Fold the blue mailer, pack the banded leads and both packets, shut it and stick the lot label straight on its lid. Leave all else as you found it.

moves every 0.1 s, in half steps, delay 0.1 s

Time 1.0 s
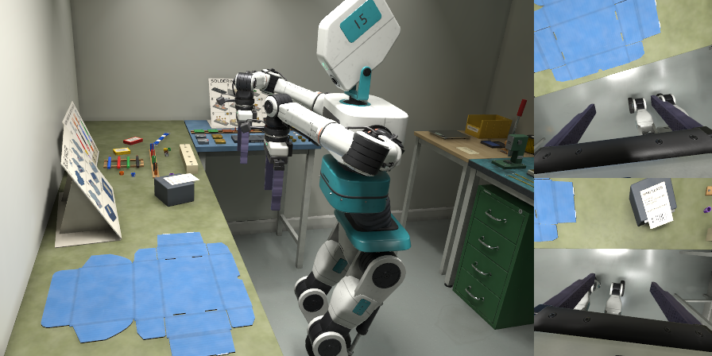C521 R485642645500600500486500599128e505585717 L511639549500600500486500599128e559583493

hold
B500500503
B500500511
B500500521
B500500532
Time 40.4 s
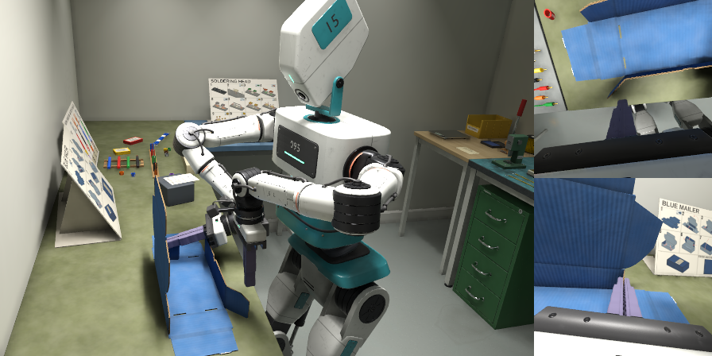C521 R436676542406532485484498599002e446609580 L500674490506600497470505595000e544592437

L494574490499500507500
L479544470499502513500
L463518448500502522500
L449506443505500522500
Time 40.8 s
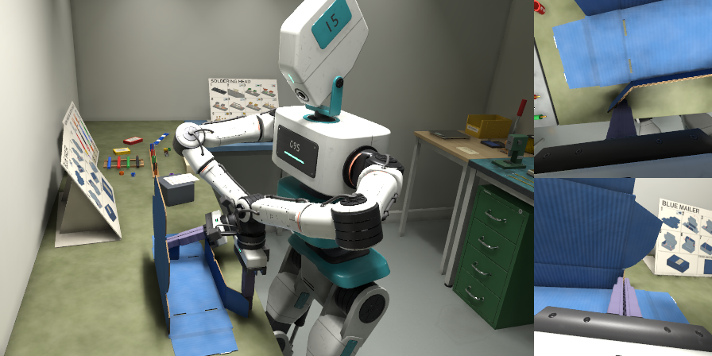C521 R436676542406532485484498599002e446609580 L497687485498600495471504595000e546598436

L436502450511500515500
L425500475516500508500
L418500501520500501500
L425502529517502493500e437506521
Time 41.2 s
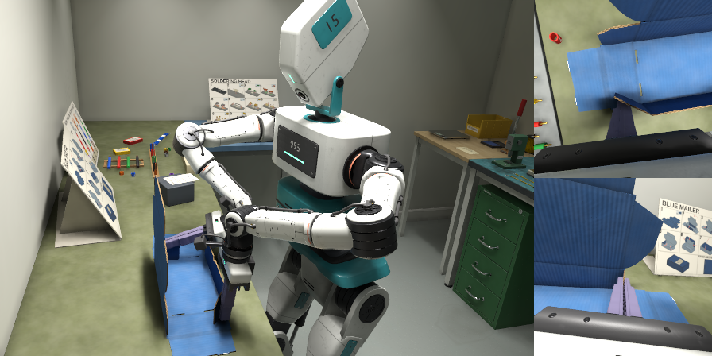C521 R436677542406532485484498599002e446609580 L483687478489599505470491595000e552601434

L439500551514502488500e422504532
L464500571508502484500e422504536
L487500579503502481500e429502538
L507502569498502484500e445496535
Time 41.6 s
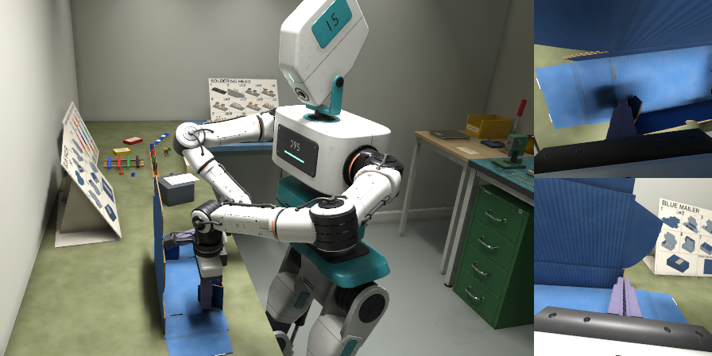C521 R436677542406532485484498599002e446609580 L472687490500599514471486595000e536602440

L516502550495500489500
L513502527497500493500
hold
hold
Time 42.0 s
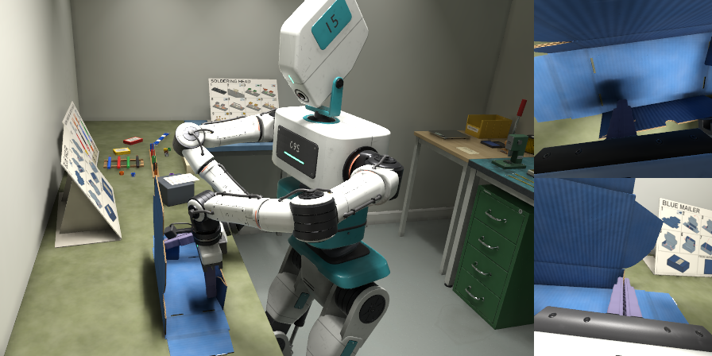C521 R436677542407532485483498599002e446609580 L475687499507599511470491595000e527601446

hold
hold
L482502471505500507500
L459500443505500513500
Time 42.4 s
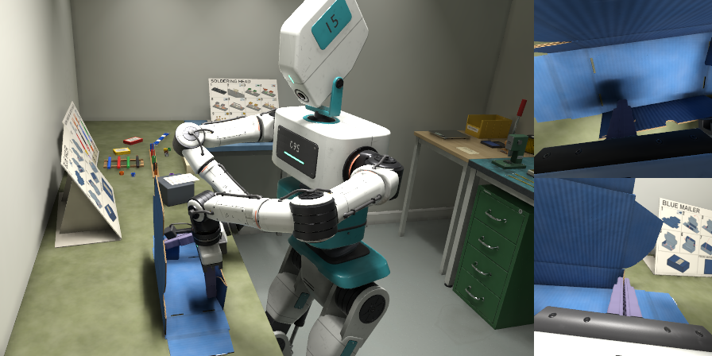C521 R436677542407532485483498599002e446609580 L475687499507599512471490595000e527601446

L441496440494498518500
L435494451483496522500
L452494440484496528500e521482487
L479496418492496529500
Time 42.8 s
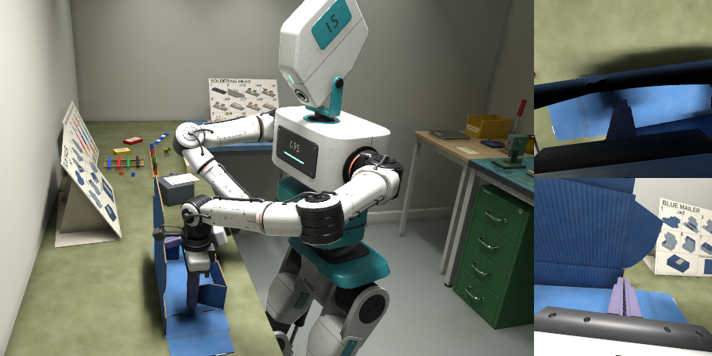C521 R436677542407532485484498599002e446609580 L462686486491599507471491595000e530602444

L497500404501498528500
L505506401503498523500
L507506406506498515500
L501504413510498509500
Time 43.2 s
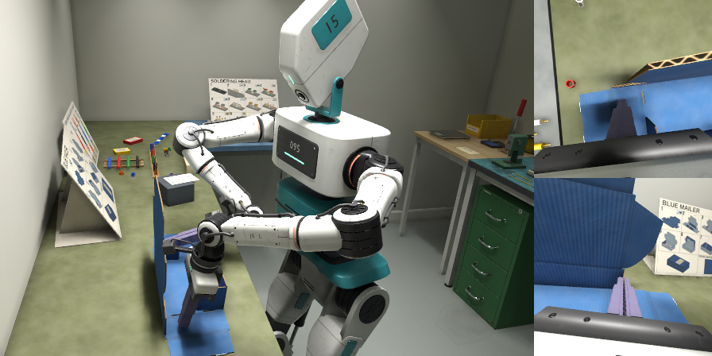C521 R436677542407532485484498599002e446609580 L462686465473596506471485595000e546602436

L469502430511500506500e507506497
L436502450510500504500e466510512
L422500474513500499500e440518522
L425502496516502498500e428522530
